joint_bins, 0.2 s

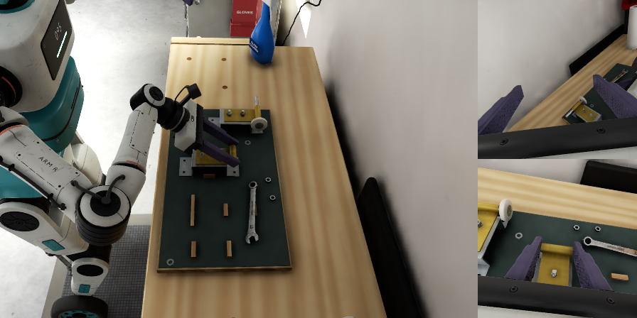R joints 72 39 -86 124 -155 87 85, 539 -132 958, 76 -2 -65, -2 -100 1, 56. L joints 56 48 -10 134 -109 83 17, 476 154 1256, 76 -55 -34, -62 -77 -15, 128. Torso joints 379. Base. Camera 466 -831 1747, 8 65 -76, 100 -6 5

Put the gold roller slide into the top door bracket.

128 128 128 128 127 128 129 131 128 128 128 128 128 128 128 255 128 128 128 128
